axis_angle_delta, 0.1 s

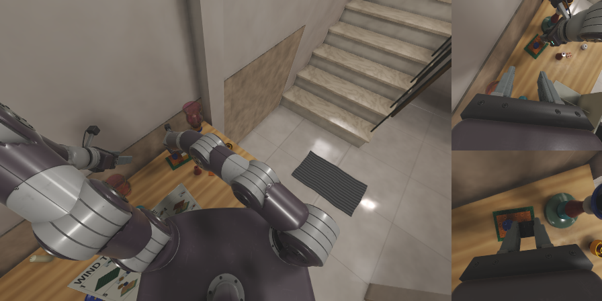R 532 231 107, 43 12 -89, 58 -80 17, 30. L 361 388 306, 50 -21 -84, -39 -92 -1, 48. Base. Camera 11 1 892, 53 -2 -85, -3 -100 0

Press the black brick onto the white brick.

right position: 0.0 -0.1 -0.5; rotation: 0.99 0.13 0.01 0.4; gripper: 1.7
left position: 0.0 0.0 0.0
base: 0.0 0.0 0.0
